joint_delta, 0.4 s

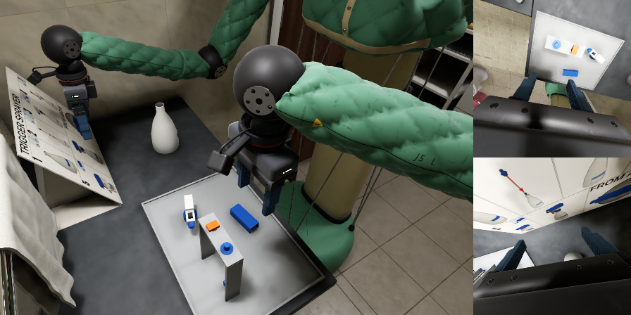R joints 27 11 -12 94 22 -112 27, 813 -217 178, 7 9 -99, -18 -98 -10, 110. L joints 44 57 -51 122 69 -100 54, 633 302 301, -1 0 -100, 0 -100 0, 60. Torso joints 901. Camera 851 545 693, -42 -59 -69, -83 55 4

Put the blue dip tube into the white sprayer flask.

R379380541621367595774500 L487459475415449538453490
